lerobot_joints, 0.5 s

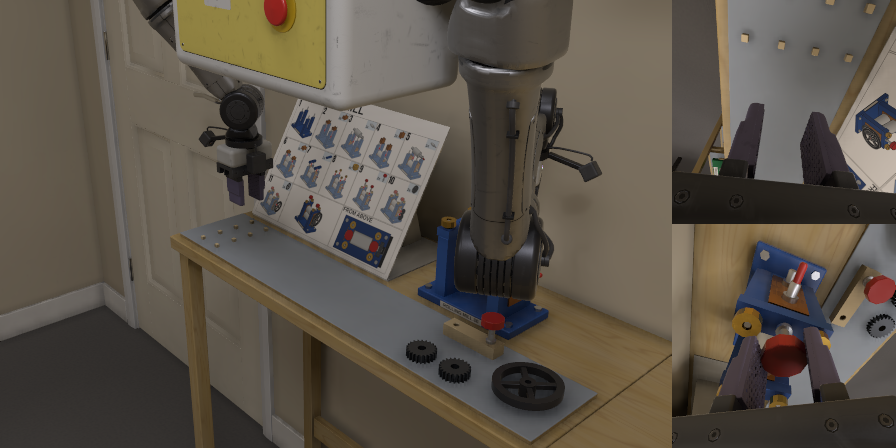R joints 11 -5 -30 101 1 -113 90, 405 -29 186, 0 -1 -100, -86 -51 0, 34. L joints 49 81 -110 109 52 -38 -42, 238 477 117, 0 0 -100, 100 -1 0, 34. Torso joints 626. Base. Camera -568 -680 668, 61 68 -40, 75 -67 1
{"right_j1.pos": 10.8, "right_j2.pos": -4.9, "right_j3.pos": -30.0, "right_j4.pos": 100.6, "right_j5.pos": 0.8, "right_j6.pos": -112.6, "right_j7.pos": 89.8, "right_grip.pos": 36, "left_j1.pos": 48.7, "left_j2.pos": 81.4, "left_j3.pos": -110.0, "left_j4.pos": 109.2, "left_j5.pos": 52.1, "left_j6.pos": -37.7, "left_j7.pos": -42.5, "left_grip.pos": 36, "t1.pos": 625.9, "forward.pos": 0.0, "left.pos": 0.0, "turn_left.pos": 0.0}

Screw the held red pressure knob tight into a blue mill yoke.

{"right_j1.pos": 8.6, "right_j2.pos": -9.2, "right_j3.pos": -25.8, "right_j4.pos": 100.6, "right_j5.pos": -4.8, "right_j6.pos": -112.1, "right_j7.pos": 127.9, "right_grip.pos": 52, "left_j1.pos": 48.8, "left_j2.pos": 81.5, "left_j3.pos": -110.0, "left_j4.pos": 109.1, "left_j5.pos": 52.3, "left_j6.pos": -37.7, "left_j7.pos": -42.7, "left_grip.pos": 36, "t1.pos": 625.6, "forward.pos": 0.0, "left.pos": 0.0, "turn_left.pos": 0.0}
